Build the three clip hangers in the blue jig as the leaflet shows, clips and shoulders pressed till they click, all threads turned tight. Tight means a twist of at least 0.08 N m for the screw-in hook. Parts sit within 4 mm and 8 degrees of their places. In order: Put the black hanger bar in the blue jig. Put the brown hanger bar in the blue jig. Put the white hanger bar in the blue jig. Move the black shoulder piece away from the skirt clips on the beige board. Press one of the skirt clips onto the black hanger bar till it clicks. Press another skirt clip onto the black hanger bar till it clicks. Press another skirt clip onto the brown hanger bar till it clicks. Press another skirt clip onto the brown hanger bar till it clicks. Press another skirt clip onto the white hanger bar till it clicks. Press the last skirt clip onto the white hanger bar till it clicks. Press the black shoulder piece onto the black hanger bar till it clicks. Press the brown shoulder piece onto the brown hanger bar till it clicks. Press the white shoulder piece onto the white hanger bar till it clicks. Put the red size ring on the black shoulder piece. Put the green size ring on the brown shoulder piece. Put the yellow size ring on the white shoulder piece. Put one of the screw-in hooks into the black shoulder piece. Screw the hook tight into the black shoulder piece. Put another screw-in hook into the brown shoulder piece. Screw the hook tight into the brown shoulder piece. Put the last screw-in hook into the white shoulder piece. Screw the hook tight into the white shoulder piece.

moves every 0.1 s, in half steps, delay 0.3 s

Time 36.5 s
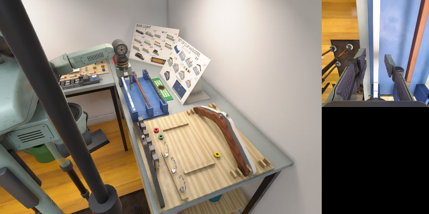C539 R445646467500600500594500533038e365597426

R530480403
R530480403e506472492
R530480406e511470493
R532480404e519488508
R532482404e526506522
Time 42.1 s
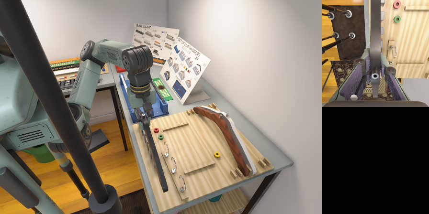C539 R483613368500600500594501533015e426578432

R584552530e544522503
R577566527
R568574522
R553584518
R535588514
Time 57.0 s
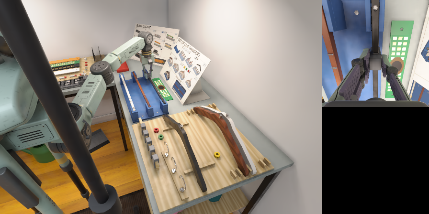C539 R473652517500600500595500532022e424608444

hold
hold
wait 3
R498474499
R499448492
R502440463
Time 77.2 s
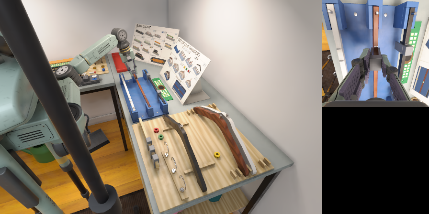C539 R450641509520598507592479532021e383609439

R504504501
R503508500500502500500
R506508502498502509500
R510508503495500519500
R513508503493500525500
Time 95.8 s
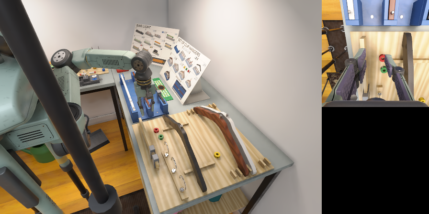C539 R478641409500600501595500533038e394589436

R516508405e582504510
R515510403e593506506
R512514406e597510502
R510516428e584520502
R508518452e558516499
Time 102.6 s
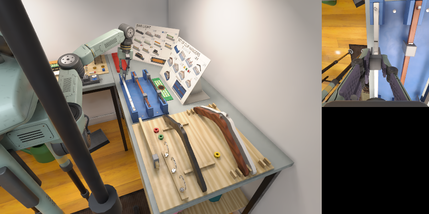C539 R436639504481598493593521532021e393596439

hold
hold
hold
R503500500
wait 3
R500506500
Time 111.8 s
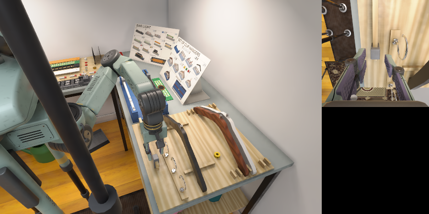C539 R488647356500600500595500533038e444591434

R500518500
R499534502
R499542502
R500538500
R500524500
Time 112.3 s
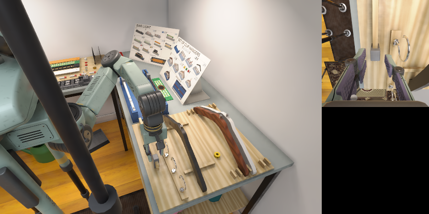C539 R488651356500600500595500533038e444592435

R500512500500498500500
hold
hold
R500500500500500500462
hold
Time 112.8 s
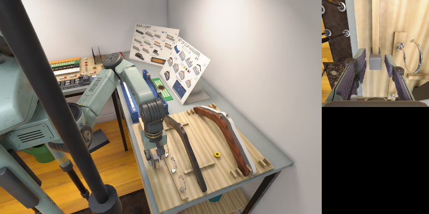C539 R488657356500600500594500533038e445595435

hold
hold
hold
hold
hold
hold
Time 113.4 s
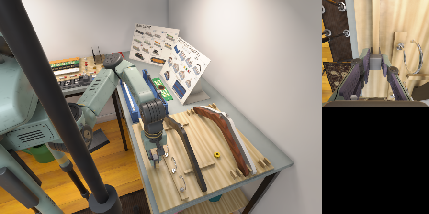C539 R488657356500600500594500533022e445595435

hold
hold
R500476500
R500454500
R499442502
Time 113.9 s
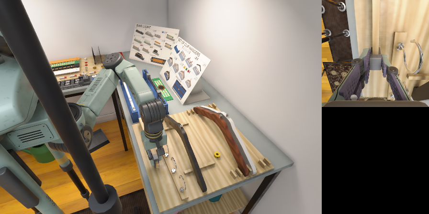C539 R488657356500600500594500533021e445595435

R496440507500500500500
R488448537
R477460569
R470472587499500504500
R466482591499500507500
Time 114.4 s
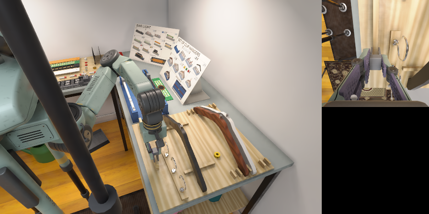C539 R488643357501600500594500533021e440591436

R467488594499500507500e399510513
R467490594498500509500e388482498
R465490596498500509500e395484492
R467492597499500507500e408488486
R467492597499502507500e417490484
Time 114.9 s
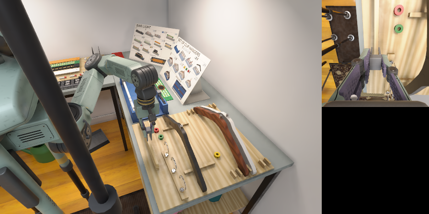C539 R479637381496600498594504533021e412595441

R467492594499502507500e428484480
R467494594499500507500e438482478
R467496597499500507500e450492482
R468496593501500506500e458482479
R468498593499500507500e468484482
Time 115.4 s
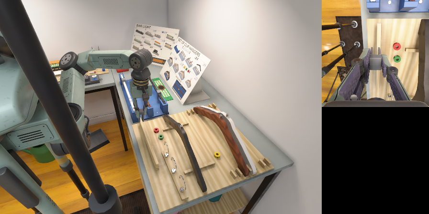C539 R470635408490599495594511532021e390592436

R467498594501500508500e482500493
R468502596500500510500e489490491
R470508594e490480487
R470512590e489496494
R477520569
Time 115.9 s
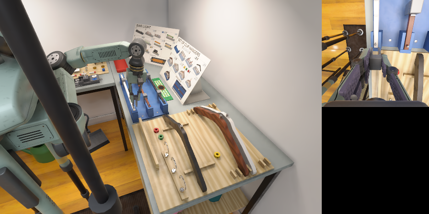C539 R460634434483598493593518532021e382590433

R486528543502502501500
R496520517
R501508506
hold
hold
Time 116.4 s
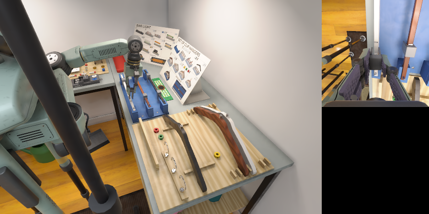C539 R454639452480598493593521532021e380592432

R501506498
R501512498
R500512500
R500508500
R497504500
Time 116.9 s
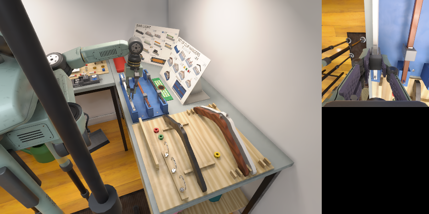C539 R454640452480598493593521532021e380592433

R494502498
R494502498
R494502498
R498504499
R498506499500498500500
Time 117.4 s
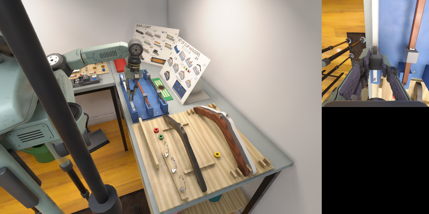C539 R453642452480598493593521532021e379593432

R496508499505500491500
R491506498508500481500
R490506497509500474500
R493506496507500475500
R496502499504500485500
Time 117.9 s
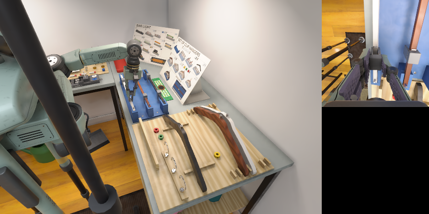C539 R453643452486599496593515532021e373595430

hold
hold
hold
R500518500
R500536500
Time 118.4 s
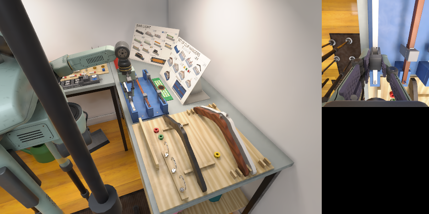C539 R451644451500600500594500533021e366600427

R500538500
R500530500
R501520498
R500516500
R500516500
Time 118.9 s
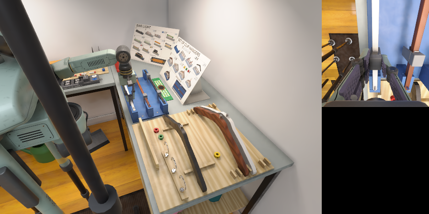C539 R451650451500600500594500533021e365603428

R500520500
R500528500
R500536500
hold
hold
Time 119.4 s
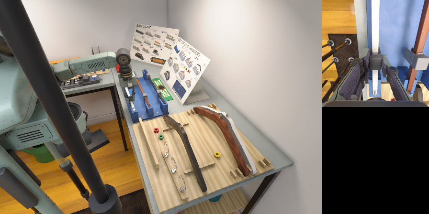C539 R451652451500600501594500533021e365604428

R503522500
R500510500
R500500500
R500492500
hold
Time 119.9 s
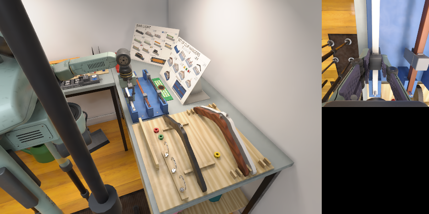C539 R451652451500600500594500533021e365604428

hold
R502498501
hold
hold
R501504498
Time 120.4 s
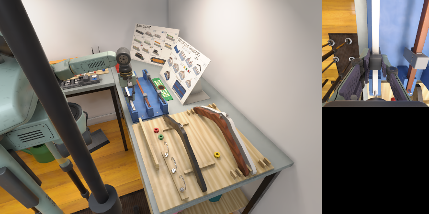C539 R451651451500600500594500533021e365603428

R501510498
hold
R502504501500500500517
R502502501
hold
hold
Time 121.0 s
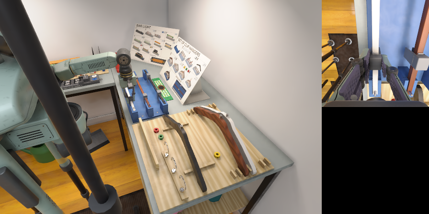C539 R451652451500600500594500533022e365604428

hold
hold
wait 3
R501474498
R505446494
R524432473
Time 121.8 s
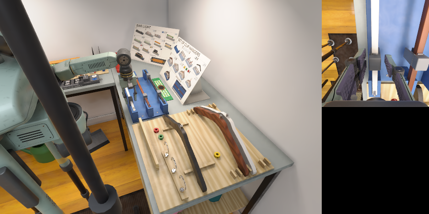C539 R451652451500600500594500533038e365604428

R543436450
R559448434e546452510
R568462426e555454512
R571472423e560462515
R569480422e563466515
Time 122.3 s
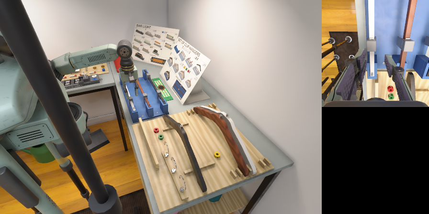C539 R458638444500600500594500533038e372594429

R570484421e572484523
R573486420e584498527
R573488420
R573490420e593492516
R570492421e595504516
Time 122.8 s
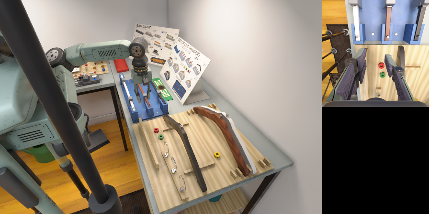C539 R477631422499600500594500533038e392586434

R572494422
R571492423e599496499
R569492422e603506497
R572498422e600498486
R568502426e590488475
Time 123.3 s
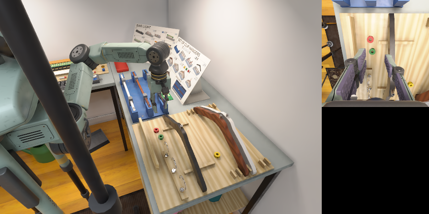C539 R497628400499600500594501533038e420584436

R555506439e579504482
R538510456e562526494
R521510478
hold
hold
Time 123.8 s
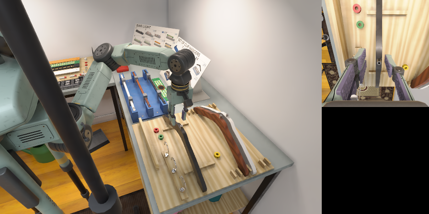C539 R514629381499600500594501533038e444585432

hold
hold
hold
R500518500
R500538500
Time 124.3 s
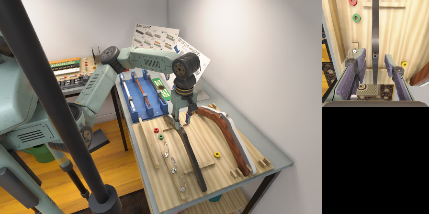C539 R516629380500600500594500533038e445586432

R502550501
R502552501
R499546502
R500538500
R500524500
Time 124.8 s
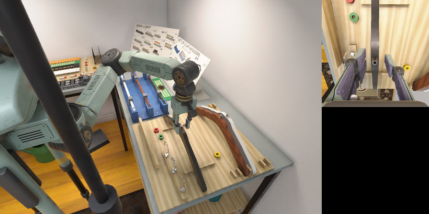C539 R516639380500600500594500533038e445590434

R500512500
hold
hold
R500500500500500500462
hold
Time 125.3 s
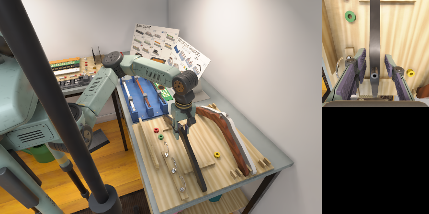C539 R516645380500600500594500533038e445593435

hold
hold
hold
hold
hold
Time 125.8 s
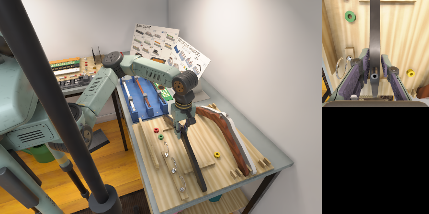C539 R516645380500600500594500533016e445593435

hold
hold
hold
hold
hold
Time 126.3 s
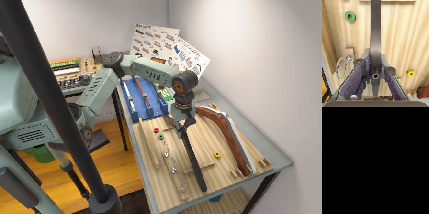C539 R516645380500600500594500533015e445593435

R500476500
R500450500
R498426506
R496412515
R488412537
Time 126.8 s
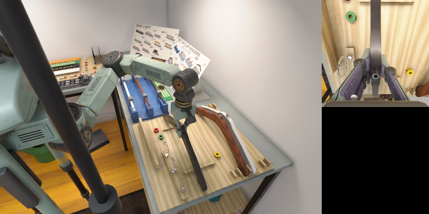C539 R516640380500600500594500533015e445591434

R482426557
R478444578
R473458589
R470472597
R469482601
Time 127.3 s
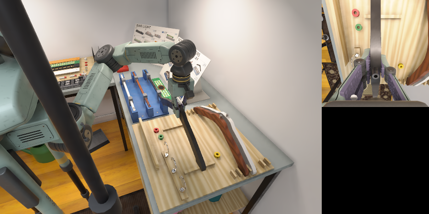C539 R512619392500600500594500533015e437585434

R471490598
R471496598e447498505
R470500600e443488500
R469502601e452498502
R469506601
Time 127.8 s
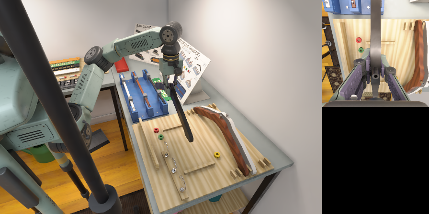C539 R504615419500600499594500533015e422587438

R472508601
R470508600e472500500
R471510598e469488493
R471508598e481496498
R471510598e490508502
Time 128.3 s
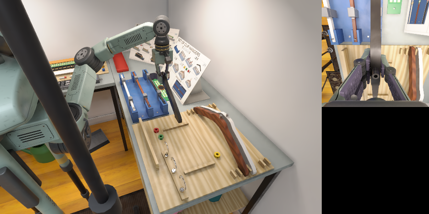C539 R496616447500600499594501533015e412589439

R471512598
R470512600
R473514597
R472516594
R479518573
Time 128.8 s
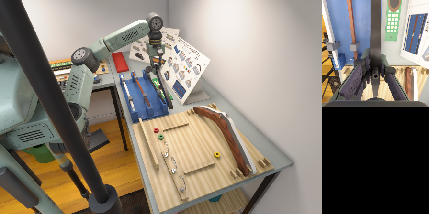C539 R487619474500600499594500533015e411590439

R488520550
R495512525
hold
hold
hold
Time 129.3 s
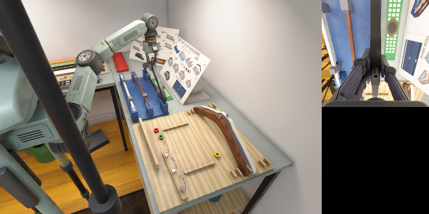C539 R482624491500600500594500533015e414593440

R500500500
R500504500
R500508500500500497500
R500512500
R500512500
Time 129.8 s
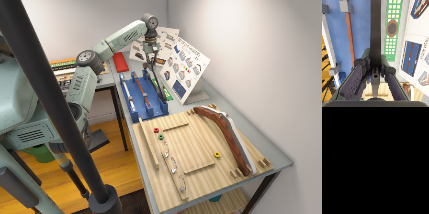C539 R482624491500600500594500533015e414593440

R500512500
R500512500
R500510500
hold
hold
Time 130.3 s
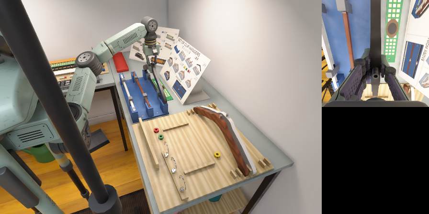C539 R482628491501600500594499533015e412595441

hold
R500506500
R500510500
R500514500
R500520500
R500526500500500500500
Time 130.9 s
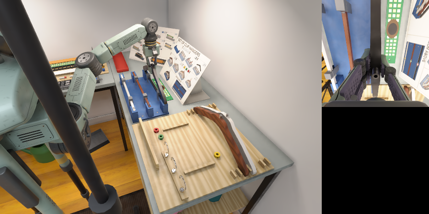C539 R482628491501600500594499533015e412595441

R500532500
R502534501
R502532501
R502522501
R502508501
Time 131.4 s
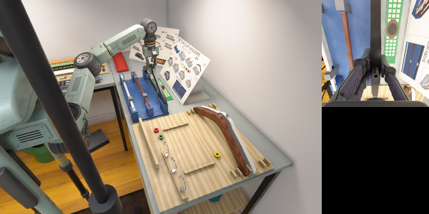C539 R482629491502600501594498533015e411596441

R502498501
R500492500
R500490500
hold
R501496498
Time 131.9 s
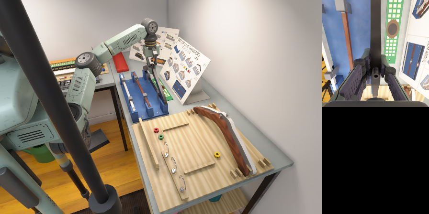C539 R482628491501600500594499533015e412595441

hold
hold
hold
hold
R497498500
hold
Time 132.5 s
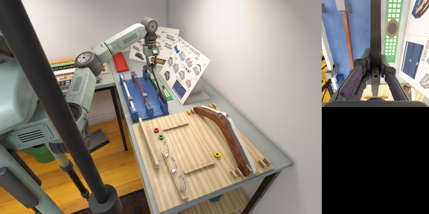C539 R482627491501600500594499533015e412595441

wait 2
R500504500
R500508500
R500508500
R500502500500500500523
hold
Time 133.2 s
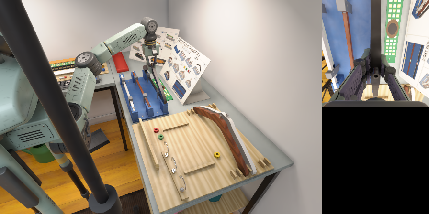C539 R482628491501600500594499533015e411595441

hold
R500502500
hold
hold
hold
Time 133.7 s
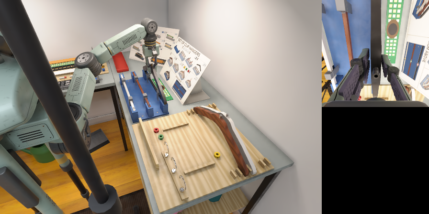C539 R482628491501600501594499533032e411595441

hold
R502478491500500500479
R506456479
R518458450
R529472418
R533486406
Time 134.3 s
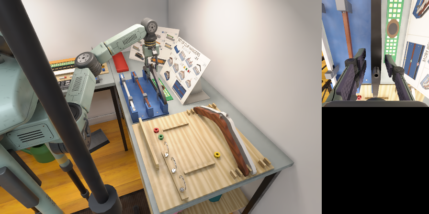C539 R482626490501600500594499533036e412593440

R534490401
R536494400
R534498401
R536500400
R536500400497500500500
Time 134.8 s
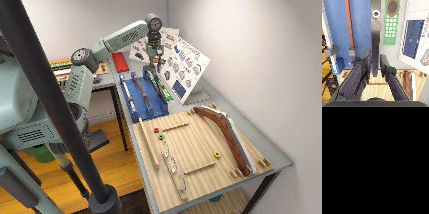C539 R490620467501600501594499533017e409590439

R540500401
R543500406
R546502409
R552502411
R558502413
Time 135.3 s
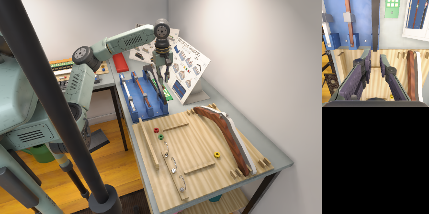C539 R500619440501600501594499533017e415587438

R564504418
R572506425
R577506434
R585506440
R592506448500500500500
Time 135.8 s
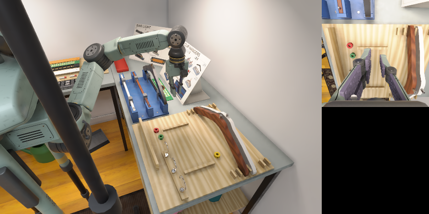C539 R516620416501600501594499533017e433583434

R594508458
R594510464
R596514465
R593518465
R572522476
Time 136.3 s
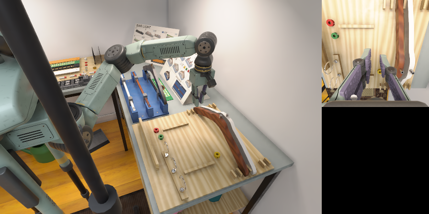C539 R540622402500600500594500533017e459584424

R550522484
R522516495
R507506501
hold
hold
